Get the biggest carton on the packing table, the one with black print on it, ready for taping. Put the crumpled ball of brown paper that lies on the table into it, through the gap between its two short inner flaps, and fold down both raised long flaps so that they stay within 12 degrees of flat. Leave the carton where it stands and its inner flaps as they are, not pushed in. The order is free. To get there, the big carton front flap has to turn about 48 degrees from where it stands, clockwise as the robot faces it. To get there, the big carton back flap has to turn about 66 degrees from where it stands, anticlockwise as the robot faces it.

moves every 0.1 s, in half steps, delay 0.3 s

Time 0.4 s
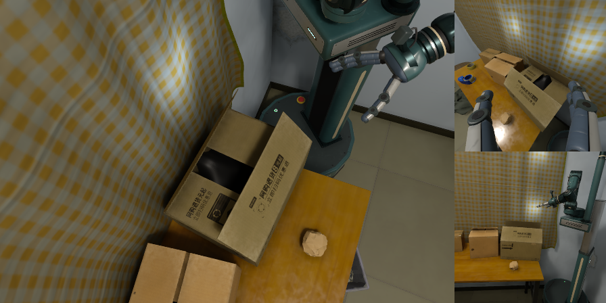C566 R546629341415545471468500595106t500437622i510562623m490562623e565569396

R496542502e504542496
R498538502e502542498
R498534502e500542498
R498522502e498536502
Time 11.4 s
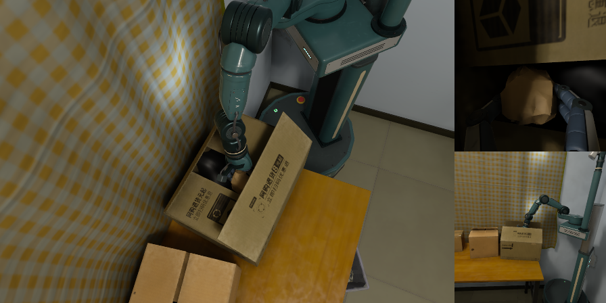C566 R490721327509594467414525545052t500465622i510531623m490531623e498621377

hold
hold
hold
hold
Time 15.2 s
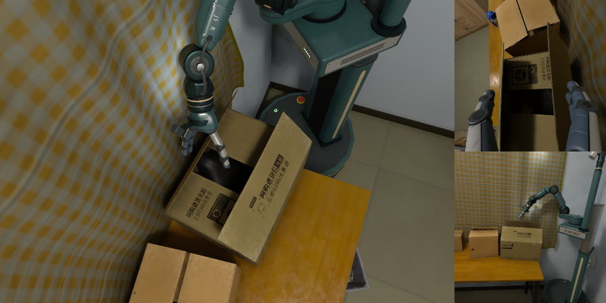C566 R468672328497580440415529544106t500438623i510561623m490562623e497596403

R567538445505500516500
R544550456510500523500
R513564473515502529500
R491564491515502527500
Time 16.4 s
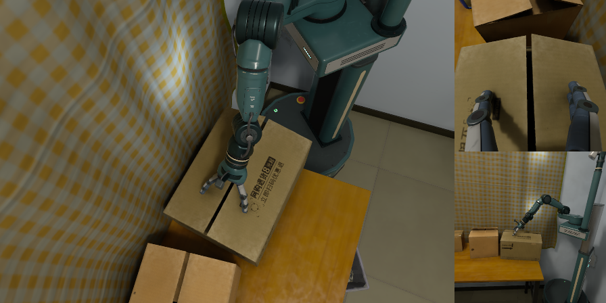C566 R476708311468579447411494546106t500436622i510562623m490563623e504619378

Rt500500501
R502494502
R502470504498498500500
R501440508494496499500m500501500
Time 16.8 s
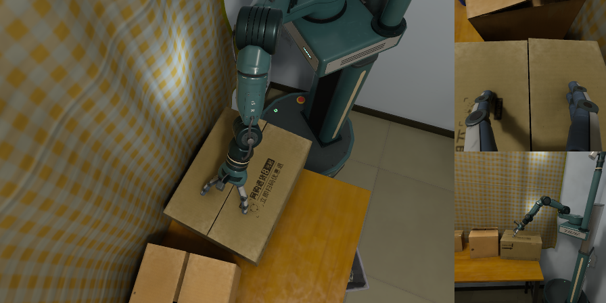C566 R476711311468579447411494546106t500436622i510562623m490562623e504622378

R499410514488494497500
R498396520484492498500
R498410520486492497500t500500499
R500434516490494497500
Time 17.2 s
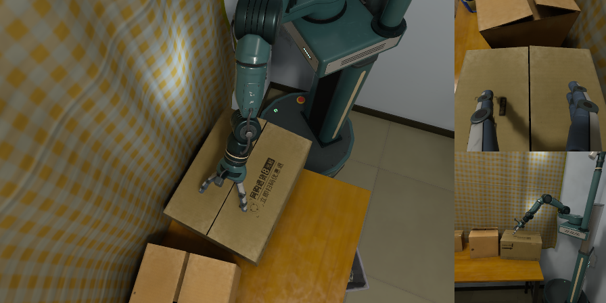C566 R476702311469577444410496544106t500436623i510562623m490563623e504617381

R501466508494496499500
hold
R500498502
hold
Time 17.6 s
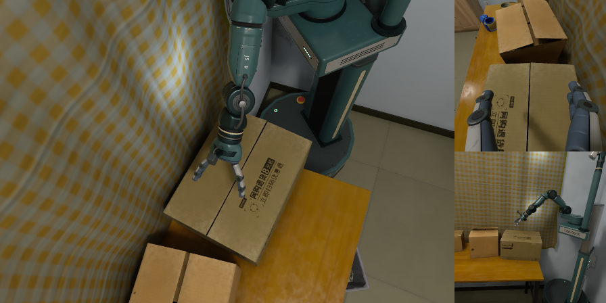C566 R476685315474572436408502540106t500437622i510562623m490563623e503607393

hold
hold
hold
hold
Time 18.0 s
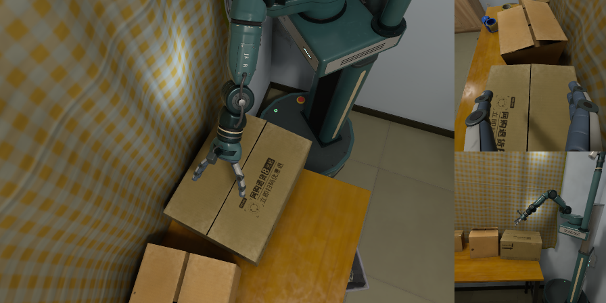C566 R476684315474572435408502540106t500436622i510562623m490563623e503607395

hold
hold
hold
hold
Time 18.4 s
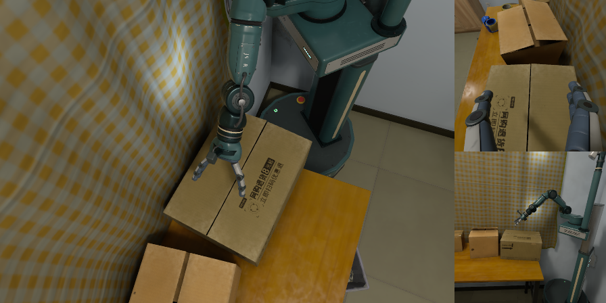C566 R476684315474572435408502540106t500436622i510562623m490563623e503607395

hold
hold
hold
hold
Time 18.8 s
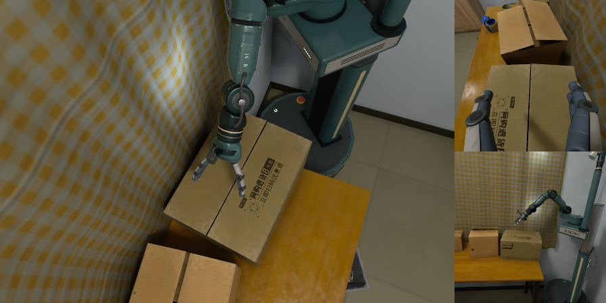C566 R476684315474572435408502540106t500436622i510562623m490563623e503607395

done
